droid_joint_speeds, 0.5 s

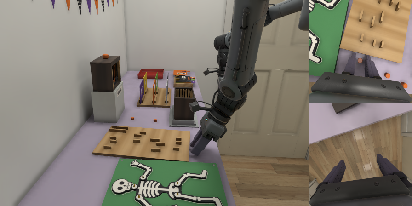R joints 71 4 -108 82 -68 -16 -47, 391 27 23, 0 1 -100, 57 -82 -1, 94. L joints -13 92 -63 122 11 -48 -58, 216 492 19, 36 30 -88, 65 -76 0, 28. Torso joints 574. Base. Camera -149 1039 441, 66 -65 -37, -70 -71 -1

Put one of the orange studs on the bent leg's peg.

[0.00, 0.00, 0.00, 0.00, 0.00, 0.00, 0.00, 0.00, 0.00, 0.00, 0.00, 0.00, 0.00, 0.00, 0.00, 0.99, 0.000, 0.000, 0.000, 0.000]
